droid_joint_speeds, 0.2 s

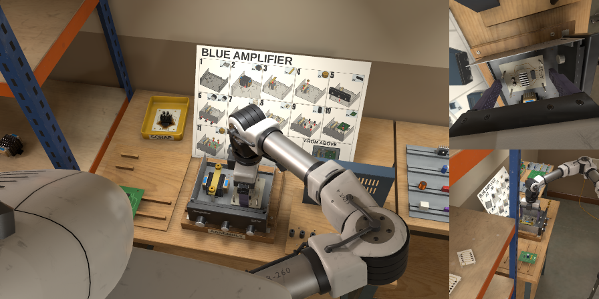R joints 66 99 -98 114 -85 79 -43, 683 -74 65, 0 0 -100, -100 -1 0, 98. Torso joints 676. Base. Camera 75 -190 961, 61 17 -77, 21 -98 -4

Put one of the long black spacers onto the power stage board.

[0.05, 0.15, 0.23, 0.01, 0.23, 0.14, -0.04, 0.11, 0.000, 0.000, 0.000, 0.00]
